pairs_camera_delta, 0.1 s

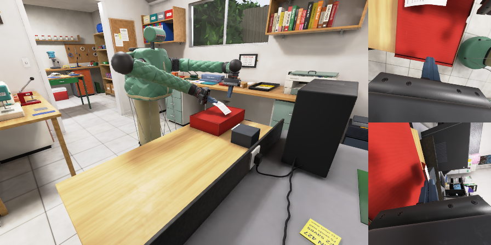R 206 -133 1107, 71 51 -48, 20 -81 -56, 0. L 323 -191 1204, -15 96 22, -72 -26 64, 0. Base. Camera 468, -2 -92 -39

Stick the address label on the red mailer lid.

R: position x=-7 y=+0 z=+27 rotation rx=-0.9 ry=+0.9 rz=-0.9 | L: position x=+0 y=+0 z=+0 | base forward=+0 left=+0 turn_left=+0.0
